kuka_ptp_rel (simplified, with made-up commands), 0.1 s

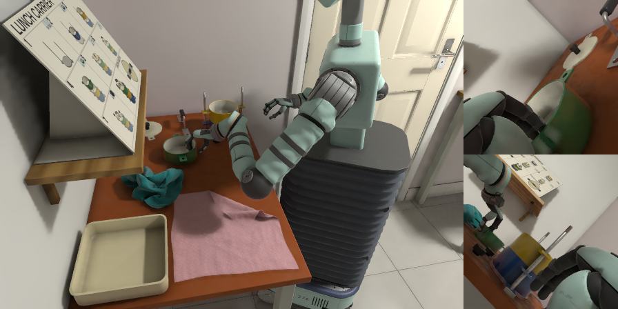R joints -32 28 -11 132 101 -20 -74, 302 -174 42, 59 41 -70, 58 39 72, 22, tips 13 22 105, 18 56 106, 4 56 105. L joints 34 40 -49 116 21 -97 103, 504 164 38, 34 5 -94, -93 -15 -34, 21, tips 13 -23 104, 17 -56 105, 4 -56 106. Torso joints 243. Base. Camera 63 1074 753, 25 -76 -59, -95 -32 1

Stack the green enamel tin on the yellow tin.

R: GRIP(21.5)
L: PTP_REL {A1 -0.08, A2 -0.07, A3 -0.09, A4 -0.10, A5 -0.21, A6 0.11, A7 0.03}
L: GRIP(20.4)
